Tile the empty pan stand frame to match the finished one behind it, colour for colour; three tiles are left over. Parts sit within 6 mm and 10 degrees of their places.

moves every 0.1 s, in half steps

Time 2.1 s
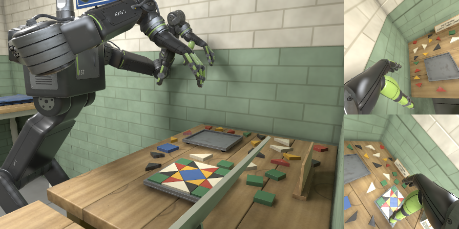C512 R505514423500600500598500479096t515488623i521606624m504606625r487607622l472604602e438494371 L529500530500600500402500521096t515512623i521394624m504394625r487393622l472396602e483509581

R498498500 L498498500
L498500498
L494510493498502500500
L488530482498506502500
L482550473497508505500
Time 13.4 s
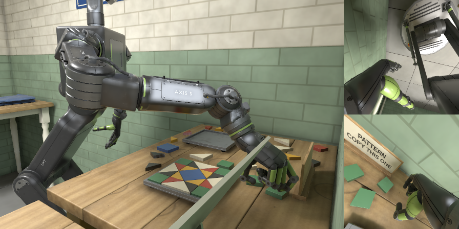C512 R553572377500600500584500445028t516517607i516577607m506543574r490540566l478539560e459511374 L410596548413546486459414471096t515512623i521394624m504394625r487393622l472396602e370533562

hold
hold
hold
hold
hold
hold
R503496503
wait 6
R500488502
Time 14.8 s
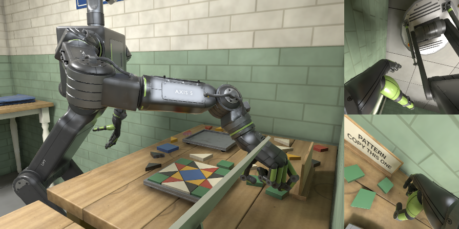C512 R554572377500600500584500445028t516517607i516577607m506543574r490540566l478539560e459511374 L410595548413546486459414471096t515512623i521394624m504394625r487393622l472396602e370533562

R500478502
R500474502
R500476502
R500484502
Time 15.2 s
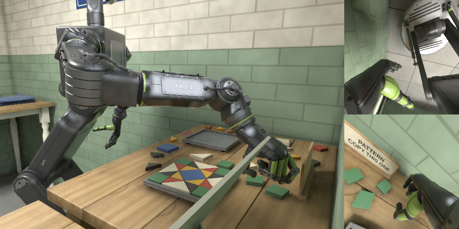C512 R554568377500600500584500445028t516517607i516577607m506543575r490540566l478539560e458510373 L410595548412546486459414471096t515512623i521394624m504394625r487393622l472396602e370533562

hold
hold
B501501499
B509504490
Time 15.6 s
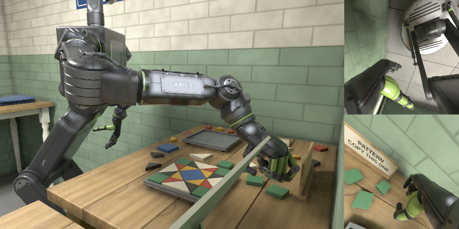C512 R553567377500600500583500445028t516517607i516577607m506543575r490540566l478539560e458509373 L410595549413547487459414471096t515512623i521394624m504394625r487393622l472396602e370533562

B522511474
B535517460
B541520453
B539519455
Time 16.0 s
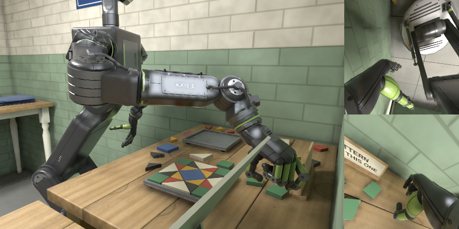C512 R555567368500600499576500435028t516517607i516577607m506543575r490540566l478539560e459510375 L434596556411546497456413477096t515512623i521394624m504394625r487393622l472396602e392534572

B530514466
B516507482
hold
hold
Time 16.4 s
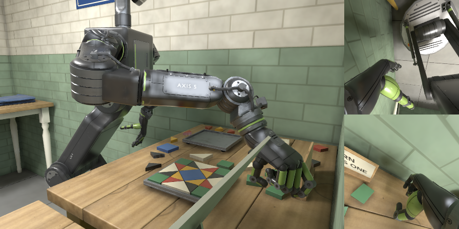C512 R554567363500600500573500431028t516517607i516577607m506543575r490540566l478539560e458509376 L442596557411546502454414479096t515512623i521394624m504394625r487393622l472396602e405533577

hold
hold
hold
hold
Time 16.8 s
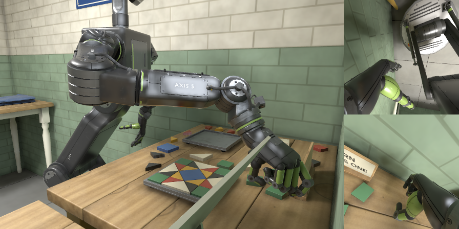C512 R553567364500600500573500431028t516517607i516577607m506543575r490540566l478539560e459509376 L442596557411546502454414479096t515512623i521394624m504394625r487393622l472396602e405533577

hold
hold
hold
R501498512500508500500
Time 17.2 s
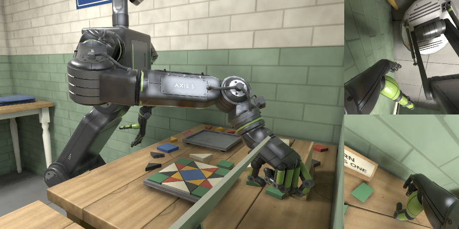C512 R553567364500600500572500431028t516517607i516577607m506543575r490540566l478539560e459509376 L442595557411546502454414479096t515512623i521394624m504394625r487393622l472396602e405533577

R503500524500518500500
R503504542500534500500
R502506555500550500500
R502506565500558500500
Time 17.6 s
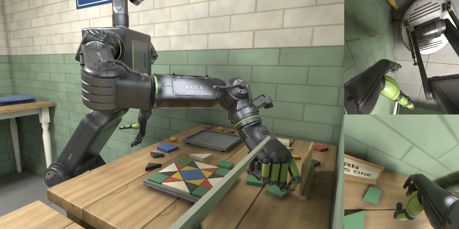C512 R554568373501600500548500412028t516517607i516577607m506543575r490540566l478539560e464513378 L442596557411546502454414479096t515512623i521394624m504394625r487393622l472396602e405533577

R503506569500560502500
R503508569500560502500
R502508567498560500500e567522547
R503510569498560502500
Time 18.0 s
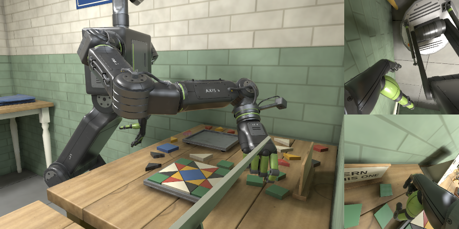C512 R554570388501600500504499400028t516517607i516577607m506543575r490540566l478539560e478519387 L442595557411546502454414479096t515512623i521394624m504394625r487393622l472396602e405533577

R502510567500558502500
R500510557500550500500
R501506543500538500500e536506535
R502502526500522502500e524492517
